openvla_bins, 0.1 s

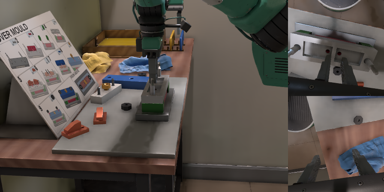R 83 -230 1431, 4 94 34, -99 -2 15, 69. L 27 -53 1148, 3 94 34, -12 34 -93, 22. Base. Camera 1298, -3 -94 -34

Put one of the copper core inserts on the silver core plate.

128 128 128 128 128 128 159 117 131 120 126 115 125 50 128 128 128
